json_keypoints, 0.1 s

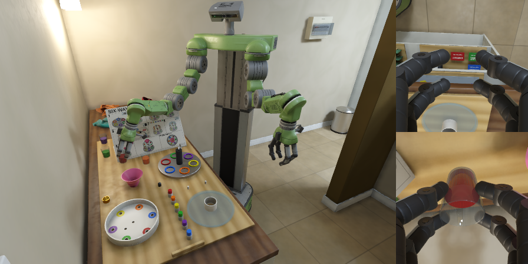R 745 -230 123, 29 -27 -92, 69 72 1, 26, tips 19 -21 146, 18 22 146, -18 22 146, -18 -22 146. L 495 477 192, 0 0 -100, 55 84 0, 26, tips 19 21 146, 18 -21 146, -18 -21 146, -18 22 146. Base. Camera 1322 587 719, -75 -47 -46, -53 85 -1
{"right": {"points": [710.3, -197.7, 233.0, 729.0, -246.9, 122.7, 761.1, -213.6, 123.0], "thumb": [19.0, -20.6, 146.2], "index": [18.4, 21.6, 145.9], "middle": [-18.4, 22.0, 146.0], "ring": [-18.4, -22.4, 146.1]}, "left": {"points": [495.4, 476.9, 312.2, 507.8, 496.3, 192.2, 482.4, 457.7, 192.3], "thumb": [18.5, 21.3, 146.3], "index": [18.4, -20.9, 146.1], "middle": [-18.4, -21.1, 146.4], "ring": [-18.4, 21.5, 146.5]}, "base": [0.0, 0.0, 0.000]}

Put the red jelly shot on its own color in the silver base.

{"right": {"points": [688.2, -157.8, 252.4, 708.6, -202.8, 141.9, 731.6, -181.1, 141.9], "thumb": [18.5, -13.7, 144.4], "index": [18.4, 10.5, 142.0], "middle": [-18.4, 10.0, 142.3], "ring": [-18.4, -11.5, 142.9]}, "left": {"points": [495.1, 477.5, 312.1, 507.6, 496.8, 192.1, 482.2, 458.2, 192.1], "thumb": [18.5, 21.9, 146.3], "index": [18.4, -20.7, 146.0], "middle": [-18.4, -20.9, 146.3], "ring": [-18.4, 21.8, 146.3]}, "base": [-0.1, 0.2, 0.000]}
